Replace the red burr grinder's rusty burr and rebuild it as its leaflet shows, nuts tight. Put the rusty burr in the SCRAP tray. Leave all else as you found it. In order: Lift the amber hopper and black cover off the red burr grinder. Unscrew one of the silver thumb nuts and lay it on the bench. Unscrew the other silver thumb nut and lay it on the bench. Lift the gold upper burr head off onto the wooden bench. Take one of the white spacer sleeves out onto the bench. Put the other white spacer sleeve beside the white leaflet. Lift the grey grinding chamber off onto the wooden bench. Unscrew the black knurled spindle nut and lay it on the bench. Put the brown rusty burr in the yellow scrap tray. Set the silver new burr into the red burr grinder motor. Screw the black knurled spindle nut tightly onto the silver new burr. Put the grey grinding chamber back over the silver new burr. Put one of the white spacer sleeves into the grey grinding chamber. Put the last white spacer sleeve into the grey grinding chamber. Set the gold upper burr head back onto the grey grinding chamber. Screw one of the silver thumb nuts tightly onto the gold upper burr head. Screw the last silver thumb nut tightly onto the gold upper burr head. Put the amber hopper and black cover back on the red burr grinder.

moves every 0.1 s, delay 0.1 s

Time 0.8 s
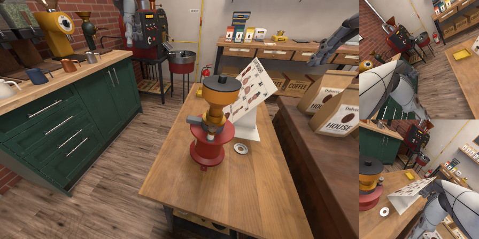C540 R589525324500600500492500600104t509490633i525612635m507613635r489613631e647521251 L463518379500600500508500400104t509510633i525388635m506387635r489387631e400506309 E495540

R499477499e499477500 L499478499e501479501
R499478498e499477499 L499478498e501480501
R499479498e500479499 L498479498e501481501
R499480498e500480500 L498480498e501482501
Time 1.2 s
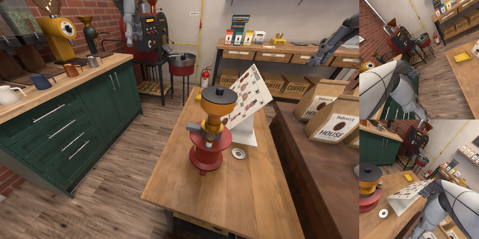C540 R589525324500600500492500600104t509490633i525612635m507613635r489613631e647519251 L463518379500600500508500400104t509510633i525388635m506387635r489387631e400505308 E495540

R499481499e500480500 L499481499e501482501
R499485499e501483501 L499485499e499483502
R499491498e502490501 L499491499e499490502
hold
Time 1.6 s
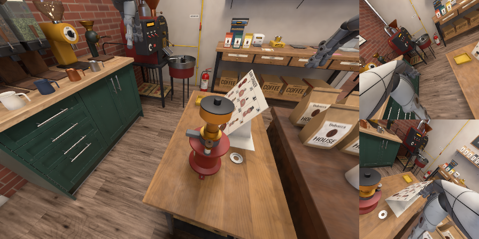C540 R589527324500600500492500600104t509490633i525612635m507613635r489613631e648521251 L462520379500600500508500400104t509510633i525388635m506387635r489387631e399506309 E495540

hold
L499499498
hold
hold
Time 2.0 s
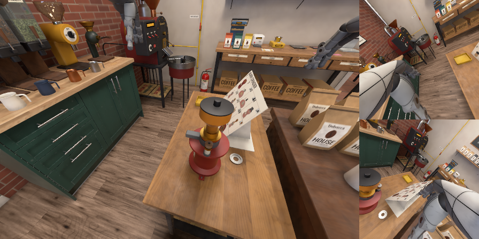C540 R589527323500600500492500600104t509490633i525612635m507613635r489613631e648521251 L463520379500600500508500400104t509510633i525388635m506387635r489387631e399506308 E495540

E507500
E527501
L499499499 E555501
E586502
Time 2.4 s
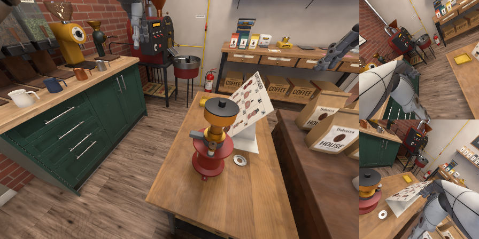C540 R595527318500600500498500600104t509490633i525612635m507613635r489613631e649521242 L472520381500600500502500400104t509510633i525388635m506387635r489387631e404506314 E499540

E615502
E638503
E653504
E659504
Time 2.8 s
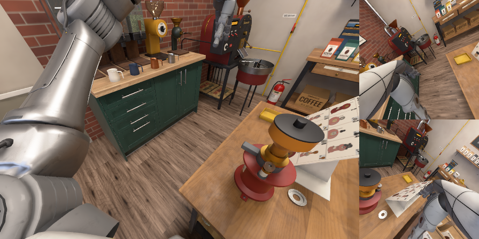C541 R629526250500600500554500584104t509490633i525612635m507613635r489613631e631521157 L561520371500600500446500416104t509510633i525388635m506387635r489387631e468505353 E532541

E657504
E647503
E628503
E601502
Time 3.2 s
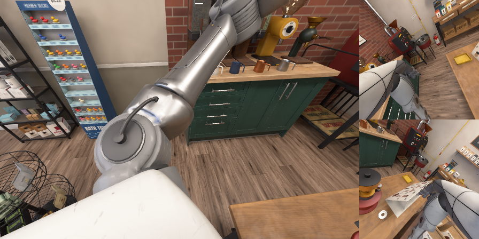C541 R619526175500600500592500540104t509490633i525612635m507613635r489613631e570521096 L630520313500600500408500460104t509510633i525388635m506387635r489387631e543505350 E566542

E570501
hold
hold
hold
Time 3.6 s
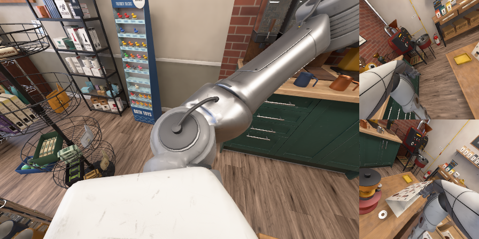C542 R598526142500600500599500511104t509490633i525612635m507613635r489613631e527521081 L649520271500600500401500489104t509510633i525388635m506387635r489387631e577505332 E583542

hold
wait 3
E495501
E476502
E446503
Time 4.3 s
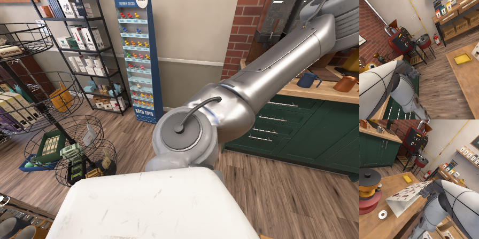C542 R598526142500600500599500511104t509490633i525612635m507613635r489613631e527520081 L649520271500600500401500489104t509510633i525388635m506387635r489387631e577505332 E583542

E412505
E384507
E366508
E361508
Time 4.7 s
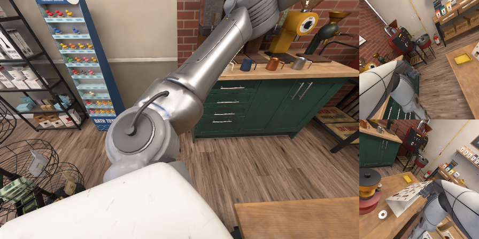C543 R623525185500600500588500548104t509490633i525612635m507613635r489613631e580520103 L623519324500600500412500453104t509510633i525388635m506387635r489387631e533505353 E561543

E370507
E392506
E425504
hold
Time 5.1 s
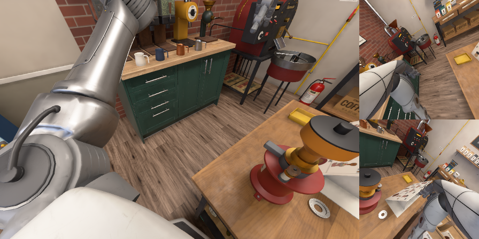C545 R627525260500600500548500588104t509490633i525612635m507613635r489613631e636519168 L551518376500600500452500412104t509510633i525388635m506387635r489387631e459504351 E528545

hold
hold
hold
hold
hold
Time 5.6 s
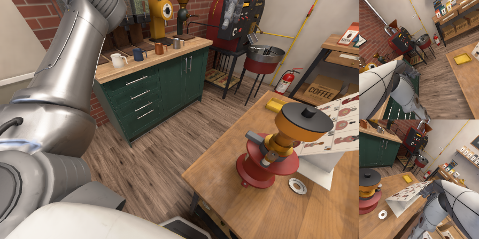C545 R625525268500600500542500591104t509490633i525612635m507613635r489613631e640519176 L542518379500600500458500409104t509510633i525388635m506387635r489387631e452504349 E525545

hold
B500502499
B502508495
B504517489
B506527483
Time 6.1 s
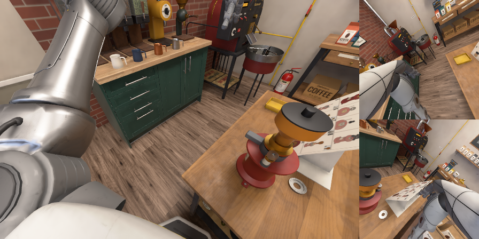C545 R624525268499600500542500591104t509490633i525612635m507613635r489613631e640519177 L541518379499600500458500409104t509510633i525388635m506387635r489387631e451504349 E525545

B508537478
B511545473
B512551468
B514557464
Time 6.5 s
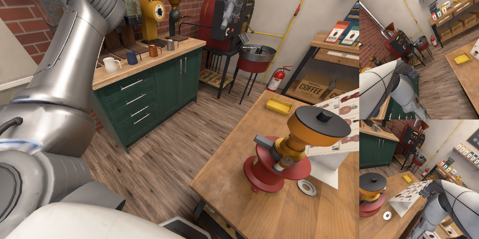C545 R624525268500600500542500591104t509490633i525612635m507613635r489613631e642518176 L541518379500600500458500409104t509510633i525388635m506387635r489387631e452504347 E525545

B515561462
B516563460
B516565459
B516565460
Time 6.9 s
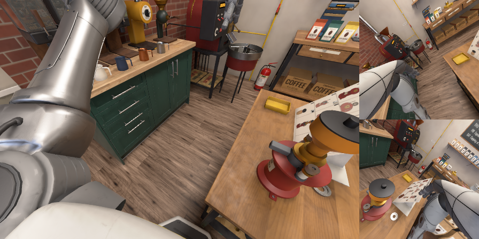C545 R625525268500600500542500591104t509490633i525612635m507613635r489613631e643519176 L542518379500600500458500409104t509510633i525388635m506387635r489387631e453504346 E525545

B515563461
B514560463
B513555465
B512549469
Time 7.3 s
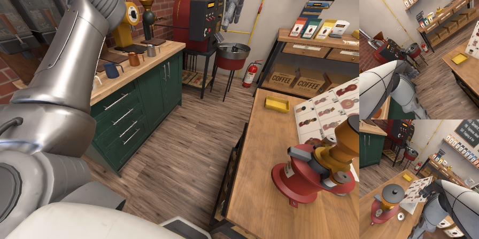C545 R625525268500600500542500591104t509490633i525612635m507613635r489613631e643519176 L542518379500600500458500409104t509510633i525388635m506387635r489387631e453504346 E525545

B510542474
B508534479
B506525484
B503515490
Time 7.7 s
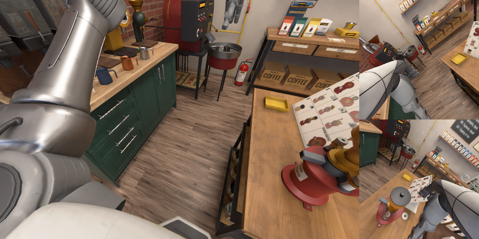C545 R625524268500600500542500591104t509490633i525612635m507613635r489613631e642519176 L542518379500600500458500409104t509510633i525388635m506387635r489387631e453504347 E525545

B501506496
B500503496
B501503490
B502506481
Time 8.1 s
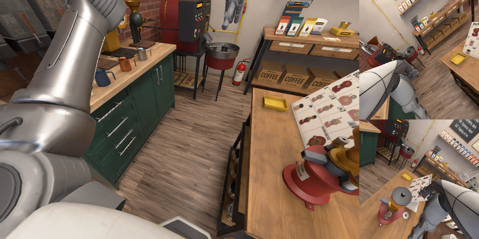C545 R625525268500600500542500591104t509490633i525612635m507613635r489613631e640519177 L542518379500600500458500409104t509510633i525388635m506387635r489387631e451504349 E525545

B502509474
B502512467
B503514461
B504516454
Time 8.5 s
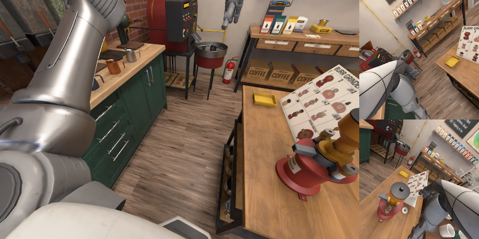C545 R625525268500600500542500591104t509490633i525612635m507613635r489613631e641519178 L541518379500600500458500409104t509510633i525388635m506387635r489387631e450504348 E525545

B505517447
B505519441
B505522437
B506524432
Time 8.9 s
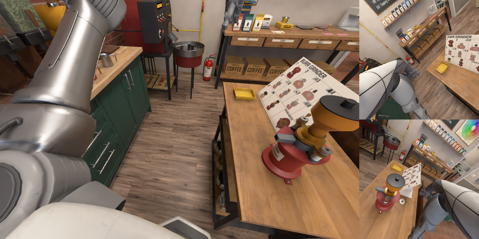C545 R625525268499600500542500591104t509490633i525612635m507613635r489613631e639519176 L542518379500600500458500409104t509510633i525388635m506387635r489387631e451504349 E525545

B507524428
B507525425
B507527421
B508528419
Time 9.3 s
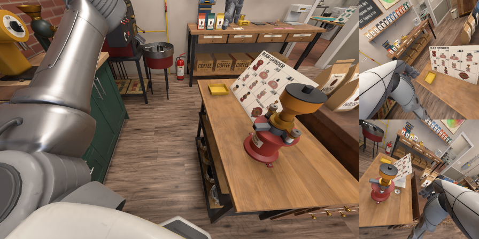C545 R625525268500600500542500591104t509490633i525612635m507613635r489613631e642519180 L542518379500600500458500409104t509510633i525388635m506387635r489387631e449504347 E525545

B508528418
B508528418
B508528417
B507528418
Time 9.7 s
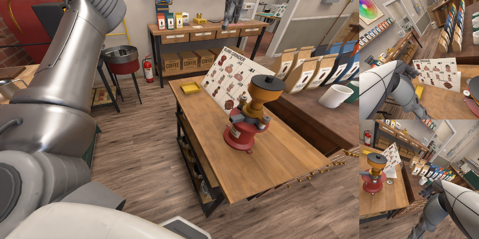C545 R625525268500600500542500591104t509490633i525612635m507613635r489613631e642519180 L542518379500600500458500409104t509510633i525388635m506387635r489387631e449504347 E525545

B507528418
B508527420
B508526423
B507525427
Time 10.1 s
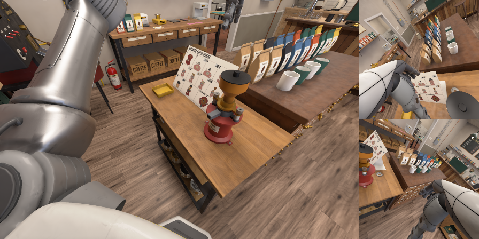C545 R625525268500600500542500591104t509490633i525612635m507613635r489613631e642519180 L542518379500600500458500409104t509510633i525388635m506387635r489387631e449504347 E525545

B506524431
B505522434
B505520440
B505519445
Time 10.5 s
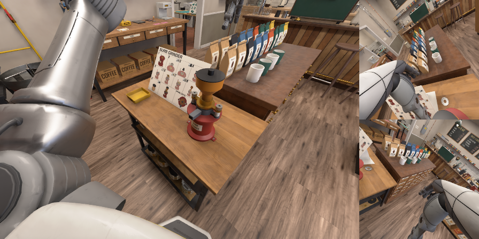C545 R625525268500600500542500591104t509490633i525612635m507613635r489613631e642519179 L542518379500600500458500409104t509510633i525388635m506387635r489387631e450504347 E525545

B504517451
B504514457
B503512464
B502510471
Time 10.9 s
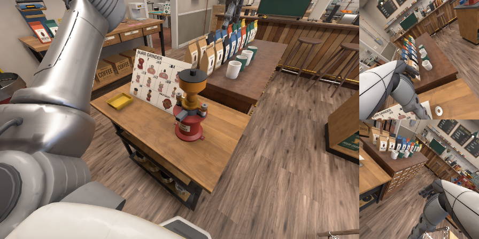C545 R625525268500600500542500591104t509490633i525612635m507613635r489613631e640519176 L542518379500600500458500409104t509510633i525388635m506387635r489387631e452504349 E525545

B502508478
B501505486
B500502493
hold
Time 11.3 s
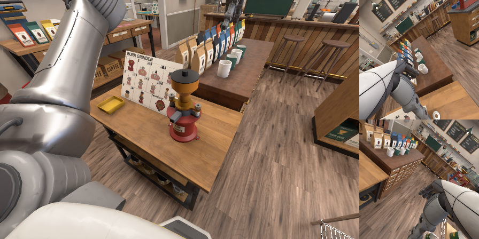C545 R625525268500600500542500591104t509490633i525612635m507613635r489613631e640519176 L542518379500600500458500409104t509510633i525388635m506387635r489387631e452504348 E525545

hold
hold
hold
hold
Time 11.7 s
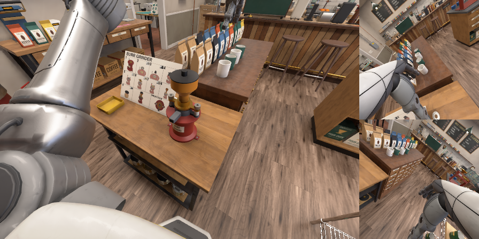C545 R625525268500600500542500591104t509490633i525612635m507613635r489613631e640519176 L542518379500600500458500409104t509510633i525388635m506387635r489387631e452504349 E525545

Lt500502500i500497499m500499500
Lt499510496i500488494m500492496r500496498
Lt498519491i500478486m500482489r500489494
Lt498523486i500476482m500475481r500480486
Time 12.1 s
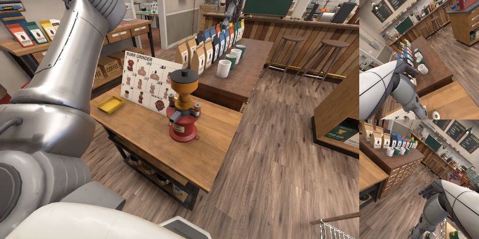C545 R625525268500600500542500591104t509490633i525612635m507613635r489613631e640519176 L542518379500600500458500409104t508520629i525376630m507379631r489382629e452504349 E525545

Lt498519486i500483485m500478482r500476480
Li500492491m500488488
Lt500505495i500496494m500495495
Lr500496497
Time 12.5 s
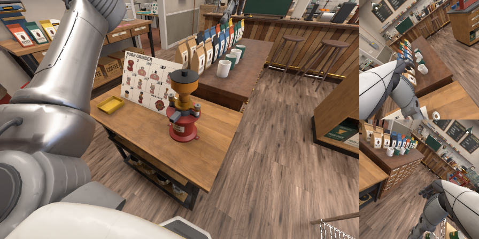C545 R625525268500600500542500591104t509490633i525612635m507613635r489613631e640519176 L542518379500600500458500409104t506539615i525359614m507358613r488359609e452504349 E525545

Lt500500499i500502502m500501501r500500501
L494499498500496500500t500496503i500506507m500505505r500504504
L489499495499491501500t501493505i500510509m500508507r500508507
L478499490498481503500t501492508i500511509m500510509r500510509
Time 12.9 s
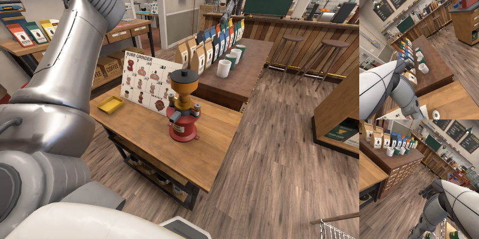C545 R625525268500600500542500591104t509490633i525612635m507613635r489613631e640519176 L540518378500600500462500408104t506537616i525363617m507360616r489360612e451503349 E525545

L467499485498471504500t501489509i500507505m500510509r500511509e493476487
L457501481498461506500i500505504m500507506r500507506e489461477
L450503478498454508500t500497502i500505504m500505504r500505504e492455471
L449509478498453509500i500504503m500504503r500503503e495460471
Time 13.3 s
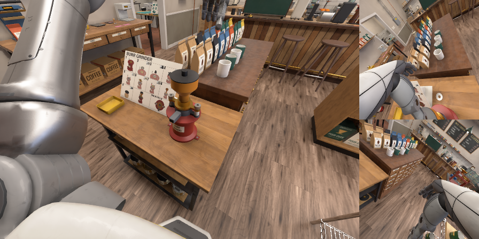C545 R625525268500600500542500591104t509490633i525612635m507613635r489613631e640519176 L523520370493600494519495402104t507525626i525373626m507372626r489372622e446489340 E525545

L451517480499456509500t500500499m500503502e498467474
L462528486500466508500t500499500e500476480
L476538492500479506500t500498500e504485486
L488545496499490503500t500501500i500499500r500500499e508491491
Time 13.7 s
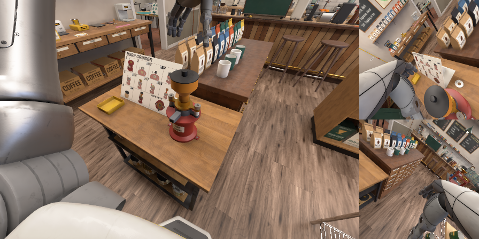C545 R625525268500600500542500591104t509490633i525612635m507613635r489613631e640519176 L508530364488599490562499422104t507524626i525375627m507375628r489374624e444479332 E525545

L495547498t500498500i500499500e508499500
L497537499i500501500e506506506
L498525499i500501500e505507507
L498512499500500500500e503505505
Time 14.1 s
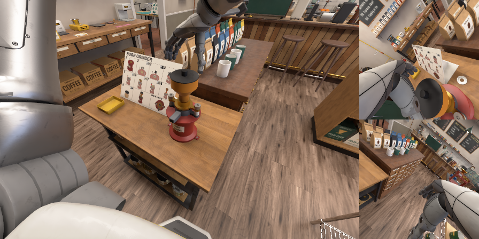C545 R625525268500600500542500591104t509490633i525612635m507613635r489613631e640519176 L505547364487598488567500425104t507522627i525376627m507375628r488374623e446478331 E525545

L498503499t500501500r500500501
hold
hold
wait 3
L498499499
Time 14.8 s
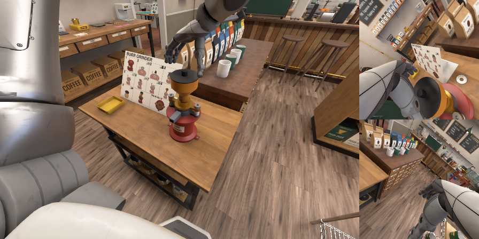C545 R625525268500600500542500591104t509490633i525612635m507613635r489613631e640519176 L505549363487598488567500425104t507523626i525376627m507375628r489374624e447479332 E525545

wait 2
L499504499
L499509499
L500514499
L500517499
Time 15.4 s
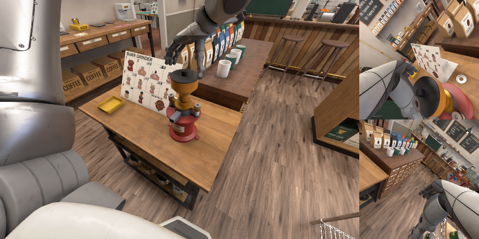C545 R625525268500600500542500591104t509490633i525612635m507613635r489613631e640519176 L506552363487598488567500425104t507523626i525376627m507375628r489374624e448480333 E525545

L499515499
L498511499
L498506499
hold
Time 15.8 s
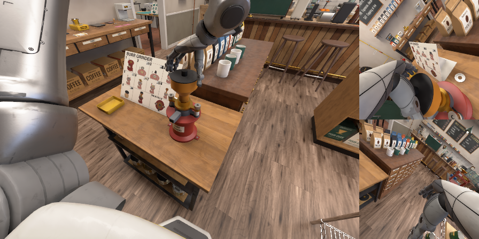C545 R625525268500600500542500591104t509490633i525612635m507613635r489613631e640519176 L506558363487598488567500425104t507523626i525376627m507375628r489374624e448482335 E525545

hold
hold
Lt500497501i500503502m500504502r500505503
Lt501495502i500504503m500505503r500506504
Li500504503m500505503r500506504
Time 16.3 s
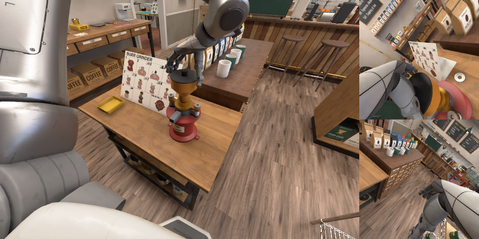C545 R625525268500600500542500591104t509490633i525612635m507613635r489613631e640519176 L506559363487598488567500425104t508520627i525378629m507378630r489378627e448482335 E525545

Lt500496502i500505503m500504503r500506503
Lt500497502i500505503m500504503r500506503
Li500505503m500505503r500506502
Lt500496503i500505503m500505503r500505502
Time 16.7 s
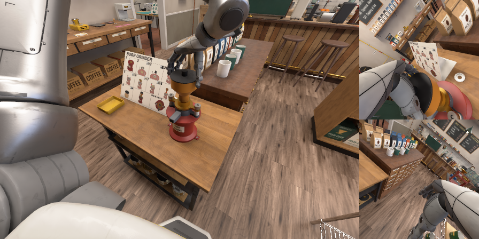C545 R625525268500600500542500591104t509490633i525612635m507613635r489613631e640519176 L506559363487598488567500425104t508516630i525383632m507383633r489385630e448482335 E525545

Lt500496503i500506503m500505502r500504501
Lt501494503i500506502m500506501r500505500
Lt500497501i500501500m500505500r500505500
Lm500504500r500505500
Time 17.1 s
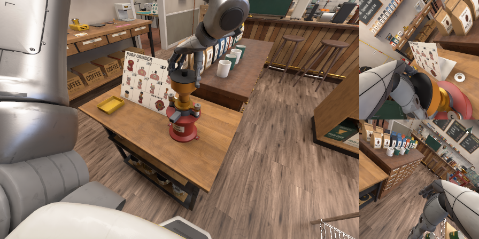C545 R625525268500600500542500591104t509490633i525612635m507613635r489613631e640519176 L506558363487598488567500425104t508514632i525388635m506390636r489391631e448482335 E525545

Li500499500m500505500r500505500
Li500499500m500505500r500505500
Lt500490503i500504501m500501500r500499500
Lt501472505i499515503m500505500r500497500
Lt501455504i499523504m500510500
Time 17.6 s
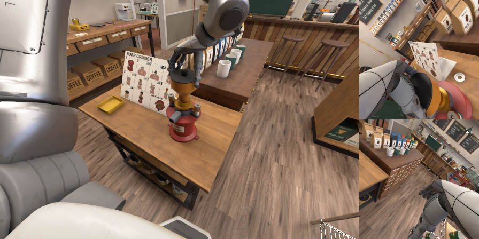C545 R625525268500600500542500591104t509490633i525612635m507613635r489613631e640519176 L506558363487598488566500425104t509511633i525389635m506392635r489394631e448482335 E525545

L498496500t501452502i499523504m500515500r500507501
L498490500t501456501m500516500r500510501
L498483500t500458501i498523504m500517500
L498478499t500458501
